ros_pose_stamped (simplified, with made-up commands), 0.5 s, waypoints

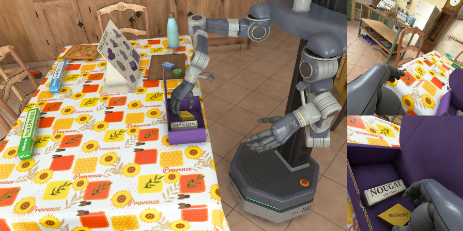R 538 -32 812, 0 0 -100, 94 33 0, 59, tips 15 9 124, 21 83 125, 4 83 125, -13 85 122, -27 86 109. L 394 322 929, 57 -65 -50, -75 -66 0, 96, tips 15 12 123, 21 -106 124, 4 -106 125, -12 -107 122, -28 -105 102. Base. Camera 826 941 1593, -18 -76 -62, -95 30 -8
right_pose: {position: {x: 0.5383, y: -0.0323, z: 0.8120}, orientation: {x: -0.578, y: -0.816, z: -0.001, w: 0.001}}
right_gripper: {position: 0.0588}
right_thumb: {thumb_x: 0.0150, thumb_y: 0.0094, thumb_z: 0.1241}
right_index: {index_x: 0.0212, index_y: 0.0830, index_z: 0.1250}
right_middle: {middle_x: 0.0040, middle_y: 0.0834, middle_z: 0.1249}
right_ring: {ring_x: -0.0125, ring_y: 0.0846, ring_z: 0.1221}
right_little: {little_x: -0.0272, little_y: 0.0865, little_z: 0.1092}
left_pose: {position: {x: 0.3939, y: 0.3217, z: 0.9293}, orientation: {x: 0.790, y: -0.355, z: 0.455, w: 0.205}}
left_gripper: {position: 0.0960}
left_thumb: {thumb_x: 0.0150, thumb_y: 0.0123, thumb_z: 0.1228}
left_index: {index_x: 0.0206, index_y: -0.1056, index_z: 0.1242}
left_middle: {middle_x: 0.0038, middle_y: -0.1061, middle_z: 0.1254}
left_ring: {ring_x: -0.0123, ring_y: -0.1071, ring_z: 0.1217}
left_little: {little_x: -0.0284, little_y: -0.1047, little_z: 0.1020}
base: {forward: 0.0000, left: 0.0000, turn_left: 0.000}

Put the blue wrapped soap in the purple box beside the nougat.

right_pose: {position: {x: 0.5362, y: -0.0219, z: 0.8711}, orientation: {x: -0.578, y: -0.816, z: -0.001, w: 0.001}}
right_gripper: {position: 0.0587}
right_thumb: {thumb_x: 0.0151, thumb_y: 0.0095, thumb_z: 0.1241}
right_index: {index_x: 0.0212, index_y: 0.0832, index_z: 0.1250}
right_middle: {middle_x: 0.0040, middle_y: 0.0836, middle_z: 0.1249}
right_ring: {ring_x: -0.0125, ring_y: 0.0848, ring_z: 0.1221}
right_little: {little_x: -0.0271, little_y: 0.0865, little_z: 0.1092}
left_pose: {position: {x: 0.3938, y: 0.3217, z: 0.9295}, orientation: {x: 0.790, y: -0.356, z: 0.455, w: 0.205}}
left_thumb: {thumb_x: 0.0151, thumb_y: 0.0121, thumb_z: 0.1226}
left_index: {index_x: 0.0207, index_y: -0.1055, index_z: 0.1243}
left_middle: {middle_x: 0.0039, middle_y: -0.1061, middle_z: 0.1255}
left_ring: {ring_x: -0.0124, ring_y: -0.1063, ring_z: 0.1217}
left_little: {little_x: -0.0282, little_y: -0.1041, little_z: 0.1020}
base: {forward: 0.0000, left: 0.0002, turn_left: 0.000}
